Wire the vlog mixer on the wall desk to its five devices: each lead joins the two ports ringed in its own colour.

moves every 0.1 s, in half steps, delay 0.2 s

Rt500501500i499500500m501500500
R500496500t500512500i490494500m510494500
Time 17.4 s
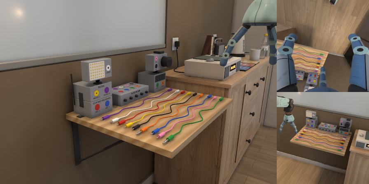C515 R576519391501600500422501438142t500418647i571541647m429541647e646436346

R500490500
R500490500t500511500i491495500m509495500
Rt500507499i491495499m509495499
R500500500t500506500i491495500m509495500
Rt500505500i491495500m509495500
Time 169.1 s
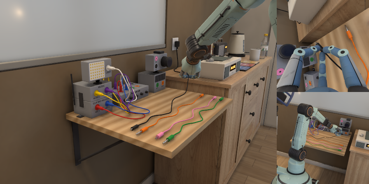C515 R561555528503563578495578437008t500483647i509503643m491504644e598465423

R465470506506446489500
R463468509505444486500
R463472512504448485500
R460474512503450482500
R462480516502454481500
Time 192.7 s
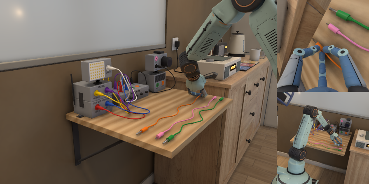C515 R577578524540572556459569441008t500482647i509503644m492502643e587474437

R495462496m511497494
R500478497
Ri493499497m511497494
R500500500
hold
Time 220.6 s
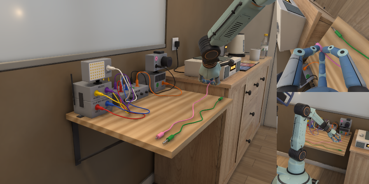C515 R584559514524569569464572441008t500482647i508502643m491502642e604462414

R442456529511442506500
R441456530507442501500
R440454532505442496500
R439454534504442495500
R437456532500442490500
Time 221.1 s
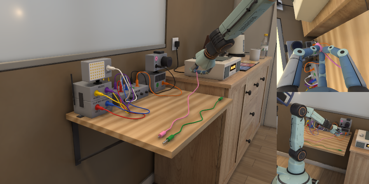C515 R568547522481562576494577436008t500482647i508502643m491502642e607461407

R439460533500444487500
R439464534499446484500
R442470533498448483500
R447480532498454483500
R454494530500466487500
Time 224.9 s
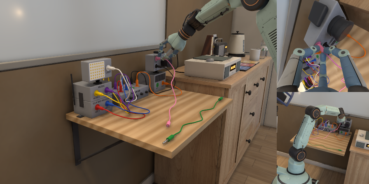C515 R530535544443572540558570458010t500482647i508506644m491506643e595472439

R486502512i494494496m511493493
Ri493494497m509494495
R487504510
hold
hold
R494502505t500502500i506498503m494500503
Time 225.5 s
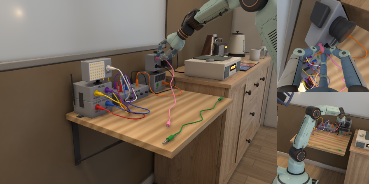C515 R529535544443572540558570458012t500482647i508509643m490508643e595473440

R501498498t500501500i508500504m495499504
R514490488500502500500i509500504m494499504
R527484475500504500500i508500503
R532484452494514508500i502500500m499500500
R529494434488526519500i499499499m501500499
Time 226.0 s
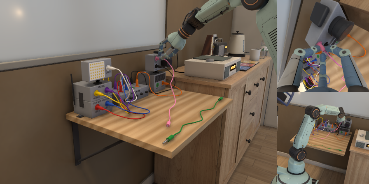C515 R531533543444572541557570457018t500483647i515509647m485508647e596472438

R519506433480540533500
R506514444474550540500
R499518449471556544500
R496518449469558544500
R498518450469558544500
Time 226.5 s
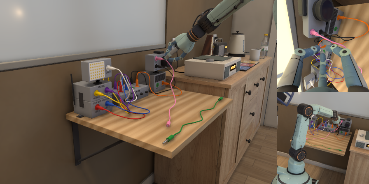C515 R536533528441565548525572435018t500483647i515508647m485508647e601464421

R498520450467556543500
R496520449465556541500
R495520451465556539500
R495520451465556539500
R495522448461558538500
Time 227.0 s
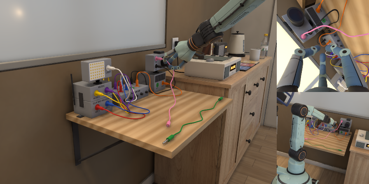C515 R536538513448557563452541423018t500483647i515508647m485508647e607461409

R495524448460558535500
R494526449457556533500
R494524449457556530500
R494524452456558527500
R493522454453560525500
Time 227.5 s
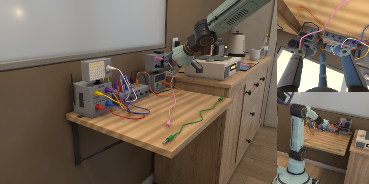C515 R535544499463566565410492457018t500483647i515508647m485508647e612460406

R491522455452558523500
R493522457454558520500
R495520458454560517500
R495520461451560515500
R497522462450560512500
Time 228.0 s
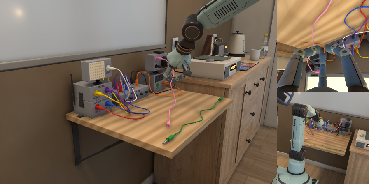C515 R534551486480585549408466521018t500483647i515508647m485508647e610460409

R495522464450560509500
R495520464449560506500
R496520466448558505500
R497522468446558504500
R499522469446556501500
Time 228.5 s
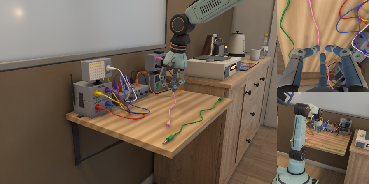C515 R534556476489598517437480575018t500483647i515508647m485508647e603462415

R499522469444556497500
R498524470442554496500
R498524470442550496500
R499524469444544494500
R499524469448538492500
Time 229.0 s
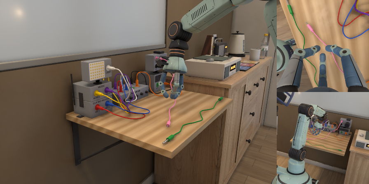C515 R533563464486593467492532594018t500483647i515508647m485508647e594467425

R498526470455528490500
R496528469463518492500
R495524474476510494500
R496518482487502497500
R499512489
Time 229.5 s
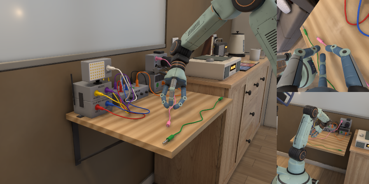C515 R532569455479574436520567571018t500483647i515508647m485508647e587474436

R499506494498498499500
R500502497
hold
hold
R496508489502498501500
R493516479
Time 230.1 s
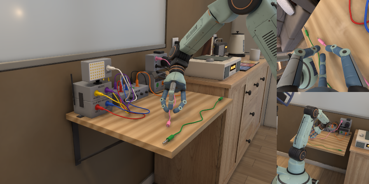C515 R531571452480572433521570569018t500483647i515508647m485508647e585476438

R492520474503498502500
R491524473503498502500
R493526477500496500500
R495526486497496498500
R498522493495498496500
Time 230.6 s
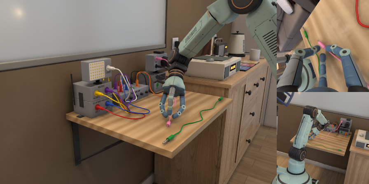C515 R530575448480573434518569570018t500483647i515508647m485508647e584475437

R498518499
Rm500502501
R500508497i501504501
Ri501506502m500506502
Ri501507502m499507502
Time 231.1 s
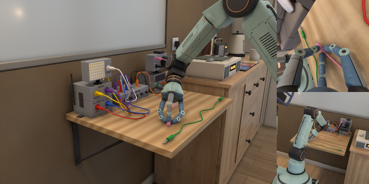C515 R529580445483571432518570569015t500483647i514504645m486504645e582478439

Ri491499499m509499499
Ri487496493m513496493
hold
Ri493499496m507499496
Ri493501497m507500497
Rt500500499i494501498m508500497
Rt500499499
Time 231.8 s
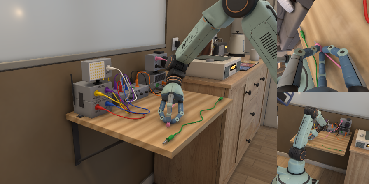C515 R529581445483571432518570569007t500483647i509502643m491502643e582478439

hold
Rt500500501
Rt500501501
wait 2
Rt500501499m509499496
R499500502t500501498m510498495
R500492503
R500482503
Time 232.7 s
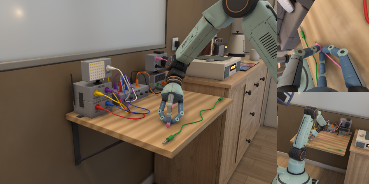C515 R529581445483571432518570569007t500483647i509502643m492502643e582478439

R502470504t500499501i492500497m510498495
R502464504m511498494
R501460506
R501462506498500499500
R500476503i491499496m510498494
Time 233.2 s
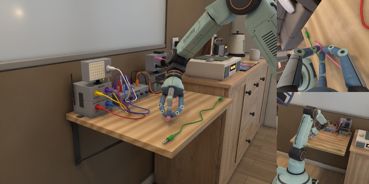C515 R529574446483572432518570569007t500483646i510502644m493502643e584476437

Rm510498494
hold
hold
hold
R504474508509500505500
R505450516519500512500
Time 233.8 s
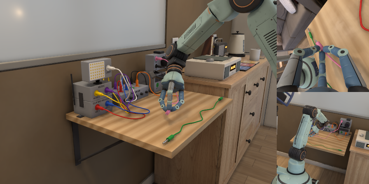C515 R529570446483571432519570569007t500482646i510503644m494501642e585475436

R502444534531498516500
R494450551541494516500
R486456560548488517500
R481460564549486518500
R476462570552484518500
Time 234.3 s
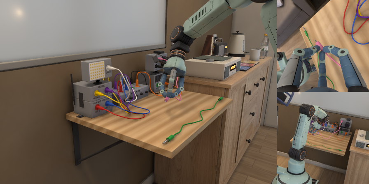C515 R529558456475584452508551585007t500482646i510503644m494501642e593468427

R474466573552482515500
R471466576551482512500
R469468580553482510500
R464472583554480509500
R460474585554478509500
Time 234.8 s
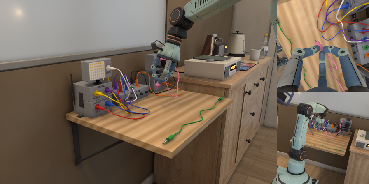C515 R521548478467594491488505599007t500482646i510503644m494501642e597465422

R454478589554478506500
R451482593553476503500
R445488594552474502500
R441494593552474502500
R437500595553474500500
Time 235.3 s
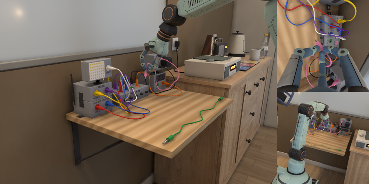C515 R509541503460587528467458584007t500482646i510503644m494501642e594467424

R436508592551476496500
R439520582544478496500
R443532567535480497500
R458546548521486496500
R472552526508494496500
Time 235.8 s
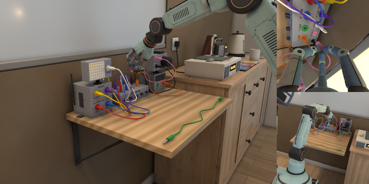C515 R492542528452570552450429549007t500482646i510503644m494501642e583475435

R486542512502498497500
R494528505
R498518503
R499510502
hold
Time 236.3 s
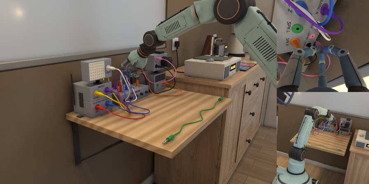C515 R486552533451568554445427542007t500482646i510503644m494501642e576483442

hold
hold
R501510498506496502500
R501520498511494506500
R503518500
R500514503
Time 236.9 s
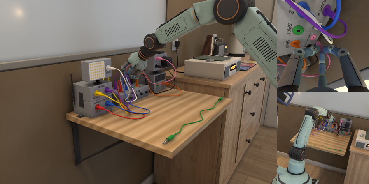C515 R486555533449566555446425539007t500482646i510503644m494501642e576483442

R499512504
R499510504
R500510500
R501512498
R501514498
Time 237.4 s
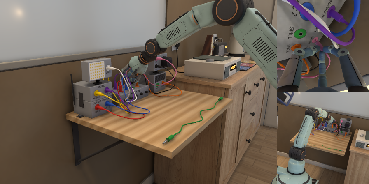C515 R486558534448564556447424537007t500482646i510503644m494501642e575484443

R500516500
hold
Ri492496496m510496494
hold
hold
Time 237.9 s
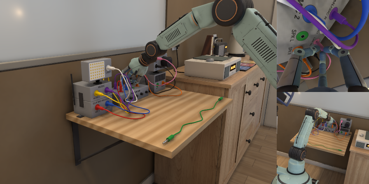C515 R486560534447564556447424537007t500482646i510504645m494503642e575484443

R501512498
R502516497
R501518498
R500520500
R500524500
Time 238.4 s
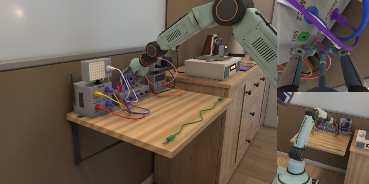C515 R487560533447563556447423536008t500482647i510505645m494504642e575484443

R500526500m508495495
R500528500i492493495m508493494
R500530500m509492494
Rm510493494
Ri495493497
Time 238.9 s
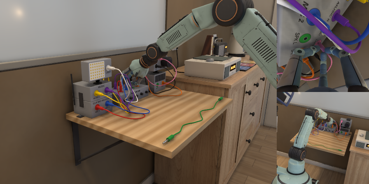C515 R487561533447563557447423536011t500482647i509509645m492507644e575485443

Ri494494497
R499520502
hold
Rt500501500i506499502m492502504
R499510502498500499500i507499502m491502504
R500498500500500500500i508499502m489502504
R503478492i506497501
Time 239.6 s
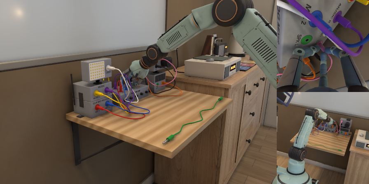C515 R487562533447563557447423536012t500483647i510510645m492507644e575485443

R512458479502498501500m499500500
R521446460502496501500
R533440447505494496500i499500500m503500499
R559446440510486480500i498501500
R586456438518478463500i497501500
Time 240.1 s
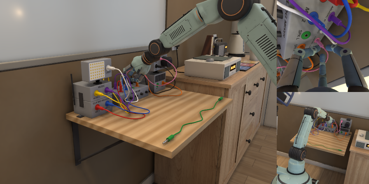C515 R489555528445562556447422535020t500483647i517508647m483509647e579479438

R602468443522472452500
R609480453523470444500
R613490458522470442500
R616496461522472439500
R620502466519472436500
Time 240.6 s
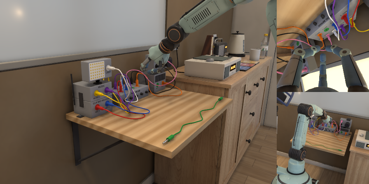C515 R513544513456569557419442508018t500483647i515509647m485509646e596465422

R619510471516472434500
R618520472513472434500
R618526475510472432500
R617532479507474429500
R616538481503474427500
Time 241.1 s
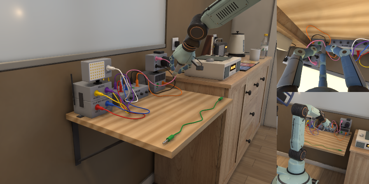C515 R546546504482577561403497476018t500483647i515509647m485509646e610460408

R612544486499474426500
R607548489493476427500
R595552495490480431500
R579552503487484442500
R557552511486492456500
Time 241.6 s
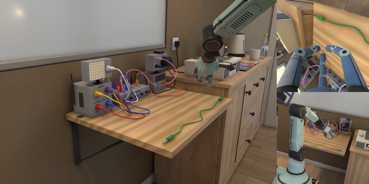C515 R578557499518576563430555454018t500483647i515509647m485509646e612460405

R535548520489500471500
R520536520492502484500
R509522515495502494500
R505510506
R502506504498502499500
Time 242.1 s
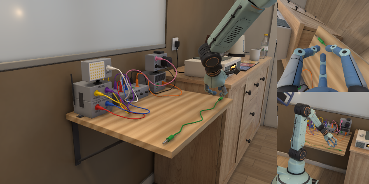C515 R592569502540572557456569443018t500483647i515509647m485509646e602463416

hold
hold
hold
R504508511503500500500
R511516521
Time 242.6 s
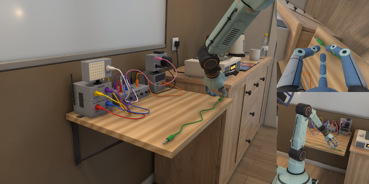C515 R593571503542572555457569442018t500483647i515509647m485509646e601464419

R515522527503500502500
R518524526
R514526521500502500500
R509526515498502499500
R504522508497502498500
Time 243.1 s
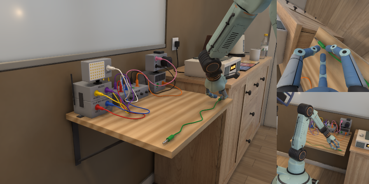C515 R596575508541572556456570444018t500483647i515509647m485509646e598465423

R502516501497502498500
R500512500
hold
Ri502505501m499504502
Ri502506501m499505502
